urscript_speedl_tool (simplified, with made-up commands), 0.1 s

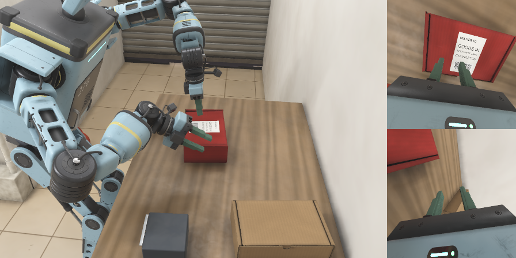R 38 651 846, 88 48 -2, 48 -88 0, 40. L 28 671 1085, 14 99 -1, -1 -1 -100, 36. Base. Camera 799, 0 58 82, 100 -1 0

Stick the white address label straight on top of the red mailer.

right: speedl(in_tool([0.000, 0.000, 0.000, 0.00, 0.00, 0.00]), a=5)
right: rq_move(162)
left: speedl(in_tool([0.074, -0.194, -0.016, 0.00, 0.00, 0.00]), a=5)
left: rq_move(171)
set_base([0.000, 0.000, 0.00])
